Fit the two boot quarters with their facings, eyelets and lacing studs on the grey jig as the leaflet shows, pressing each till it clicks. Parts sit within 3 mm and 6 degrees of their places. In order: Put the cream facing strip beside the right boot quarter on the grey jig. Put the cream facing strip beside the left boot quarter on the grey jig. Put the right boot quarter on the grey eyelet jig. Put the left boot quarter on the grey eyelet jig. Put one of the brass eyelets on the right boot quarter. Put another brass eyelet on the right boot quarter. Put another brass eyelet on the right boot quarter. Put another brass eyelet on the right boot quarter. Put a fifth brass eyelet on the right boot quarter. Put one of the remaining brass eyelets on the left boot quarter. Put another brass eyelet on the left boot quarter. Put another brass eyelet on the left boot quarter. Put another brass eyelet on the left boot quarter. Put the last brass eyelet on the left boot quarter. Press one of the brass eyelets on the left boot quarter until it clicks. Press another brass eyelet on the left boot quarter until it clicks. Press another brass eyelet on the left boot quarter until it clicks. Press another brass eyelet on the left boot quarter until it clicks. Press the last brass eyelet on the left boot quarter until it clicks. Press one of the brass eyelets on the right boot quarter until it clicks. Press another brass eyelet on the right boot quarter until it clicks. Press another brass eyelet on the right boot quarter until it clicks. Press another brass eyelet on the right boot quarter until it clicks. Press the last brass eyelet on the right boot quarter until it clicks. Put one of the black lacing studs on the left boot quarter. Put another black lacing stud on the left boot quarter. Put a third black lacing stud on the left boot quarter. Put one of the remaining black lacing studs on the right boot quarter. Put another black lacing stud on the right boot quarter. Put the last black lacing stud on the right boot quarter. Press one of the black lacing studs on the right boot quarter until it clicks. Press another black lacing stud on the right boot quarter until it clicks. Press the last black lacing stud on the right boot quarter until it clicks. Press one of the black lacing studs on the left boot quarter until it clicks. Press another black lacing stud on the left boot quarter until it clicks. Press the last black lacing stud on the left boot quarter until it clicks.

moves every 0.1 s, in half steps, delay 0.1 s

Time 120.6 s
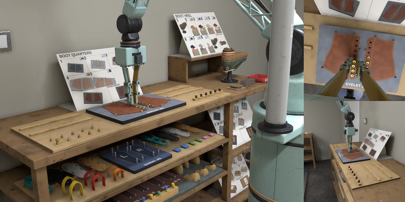C515 R474603645500600500573500569012e522422598

hold
R498506499
R498510499
R500510500
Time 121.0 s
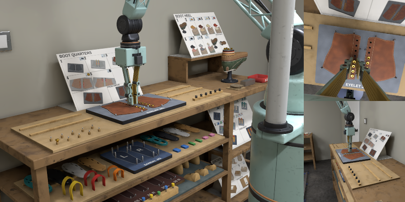C515 R474604645500600500573500569012e521422598

R502508501
hold
hold
hold
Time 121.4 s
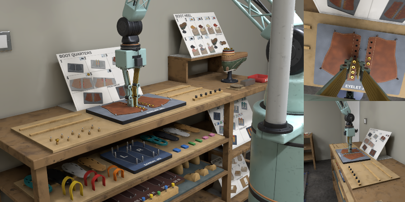C515 R474606645500600500573500569012e521423599

R498500499500500500510
R499500497500500500507
R500500500
hold
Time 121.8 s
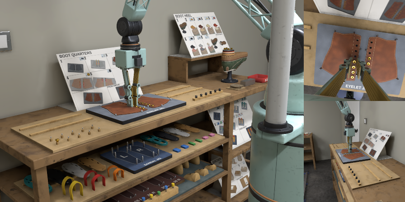C515 R474606645500600500573500569023e521423599

hold
hold
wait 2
R501482498500500500505
R498464495
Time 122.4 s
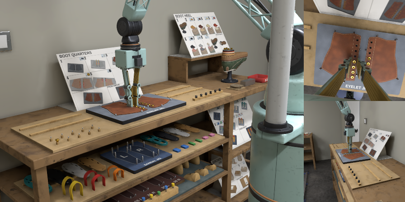C515 R474606645500600500573500569020e521423599

R484456476
R468462453
R456468431
R449476417
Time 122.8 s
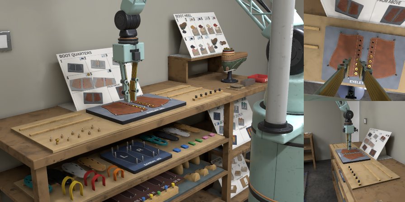C515 R470598640500600500573500569025e522417592

R444486412
R443490410
R443492410
R443494410
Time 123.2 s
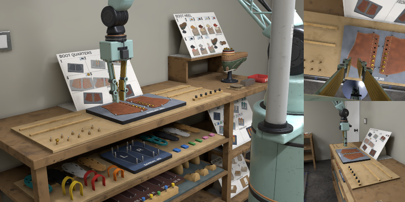C515 R459593621500600501573499568025e516414579

R444496412
R443498412
R443498412
R443500410
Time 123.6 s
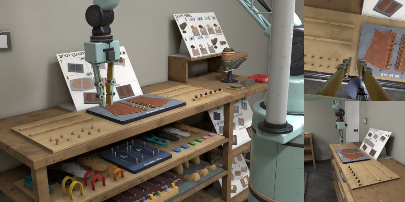C515 R447592601501600501573499568025e509414567

R445502411
R444504412
R443506412
R443508410
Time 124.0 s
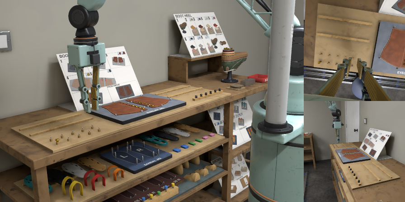C515 R434592582501600501573499568025e502415555

R445510411
R444510412
R444514412
R445520415
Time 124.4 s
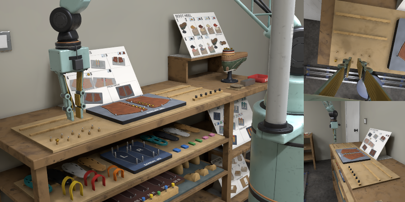C515 R422594562501600501573499568025e494418543

R452528425
R459532439
R477540464
R490540487
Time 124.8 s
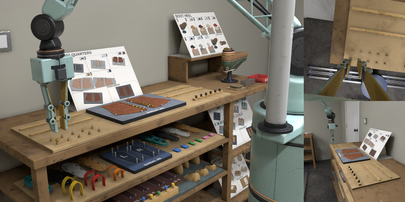C515 R412600546501600501573498569025e486425533

R498532499
R501518503
R501508503
hold
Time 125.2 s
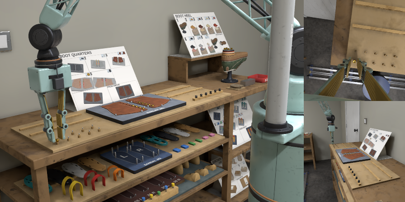C515 R411606544500600500573499569025e482429533

hold
hold
R500500500500500500482
hold
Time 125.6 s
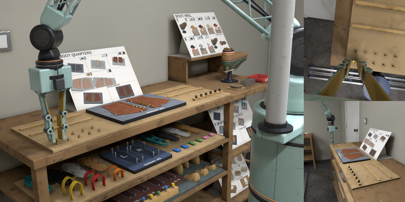C515 R411607544500600500573500569025e482429534

hold
hold
hold
hold
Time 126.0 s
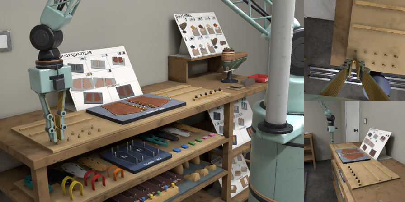C515 R411607544500600500573500569012e482429534

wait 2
R500482500
R503464503
R515452522
R526452546
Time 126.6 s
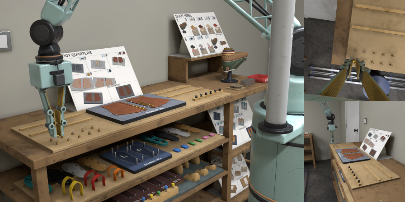C515 R411602545500600500573500569012e484427533

R539460570
R548470584
R550482591
R551484592
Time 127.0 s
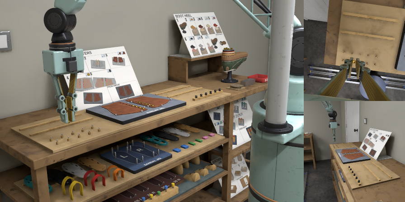C515 R420594560499600499573502569012e493419541

R551488592
R553492593
R553494593
R551494592
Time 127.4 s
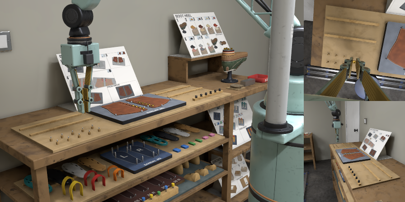C515 R431591581499600499573502569012e501415554

R551496592
R551500592
R551502592
R551502592
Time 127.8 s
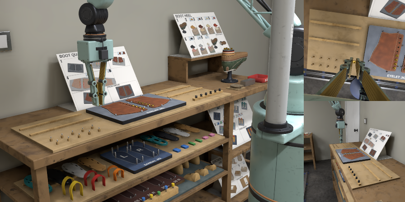C515 R443591601499600499573502569012e508414566

R553504593
R551506592
R551508592
R551510592
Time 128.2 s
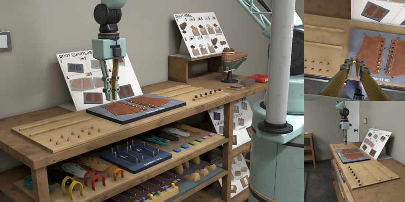C515 R454591621499600498573502569012e514415578

R551512592
R550516590
R545522581
R538528567
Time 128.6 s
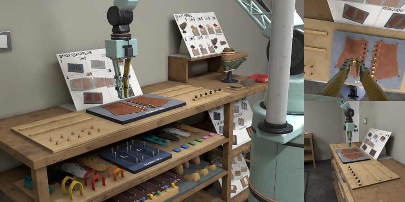C515 R465594641499600498573502569012e520418591

R523536543
R509538519
R502530505
R500518500
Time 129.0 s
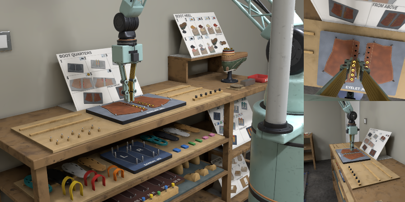C515 R470602649500600499573501568012e521423599

R498508499
hold
R498500499
hold
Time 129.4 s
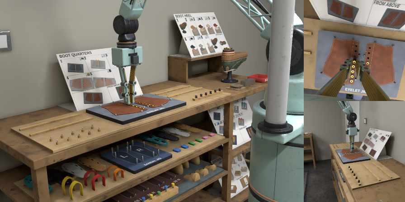C515 R470604649500600500573500569012e520424600

R500500500
R500504500
R500508500
R501510498
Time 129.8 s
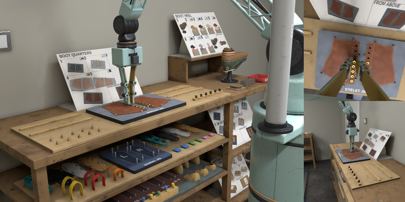C515 R470604649500600500573500569012e520424600

R501510498
hold
hold
hold
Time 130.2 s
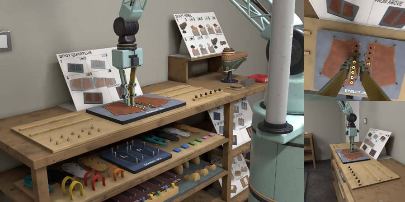C515 R470606649500600500573500569012e519425600

R500500500500500500510
R500500500500500500507
hold
hold
hold
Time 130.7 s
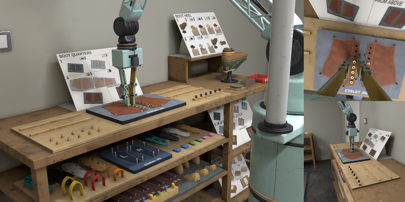C515 R470606649500600500573500569020e519425600

R500492500
R500486500
R500488500
R500496500
